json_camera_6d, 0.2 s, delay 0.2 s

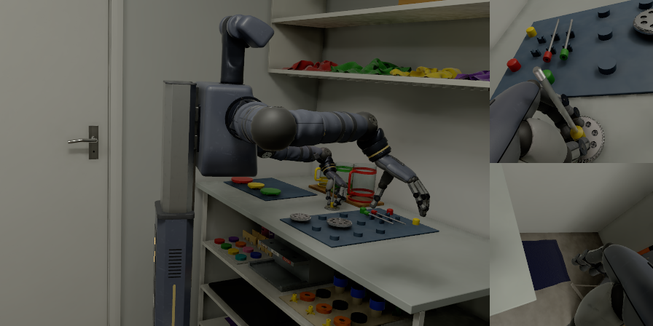R 382 110 1278, -6 98 18, 95 11 -28, 96, tips 15 -12 123, 21 106 124, 4 106 125, -13 107 122, -28 104 102. L 369 168 2137, -25 96 -10, -80 -15 59, 10, tips 21 -32 124, 25 -59 125, 5 -55 123, -10 -41 57, -22 -42 51. Base. Camera 565, 5 -98 -19
{"right": {"position": [0.382, 0.110, 1.278], "rotation": [0.294, -0.159, 0.942, 0.954, 0.109, -0.279], "gripper": 0.096, "thumb": [0.015, -0.012, 0.123], "index": [0.021, 0.106, 0.124], "middle": [0.004, 0.106, 0.125], "ring": [-0.013, 0.107, 0.122], "little": [-0.028, 0.104, 0.102]}, "left": {"position": [0.369, 0.168, 2.137], "rotation": [-0.552, -0.221, -0.804, -0.796, -0.146, 0.587], "gripper": 0.010, "thumb": [0.021, -0.032, 0.124], "index": [0.025, -0.059, 0.125], "middle": [0.005, -0.055, 0.123], "ring": [-0.010, -0.041, 0.057], "little": [-0.022, -0.042, 0.051]}, "base": [0.000, 0.000, 0.000]}

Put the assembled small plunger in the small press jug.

{"right": {"position": [0.382, 0.110, 1.278], "rotation": [0.294, -0.159, 0.942, 0.954, 0.108, -0.279], "gripper": 0.096, "thumb": [0.015, -0.012, 0.123], "index": [0.021, 0.106, 0.124], "middle": [0.004, 0.106, 0.125], "ring": [-0.013, 0.107, 0.122], "little": [-0.028, 0.104, 0.102]}, "left": {"position": [0.368, 0.163, 2.136], "rotation": [-0.535, -0.242, -0.809, -0.803, -0.153, 0.576], "gripper": 0.027, "thumb": [0.016, -0.025, 0.124], "index": [0.024, -0.068, 0.125], "middle": [0.006, -0.066, 0.124], "ring": [-0.010, -0.040, 0.061], "little": [-0.021, -0.040, 0.056]}, "base": [0.000, 0.000, 0.000]}
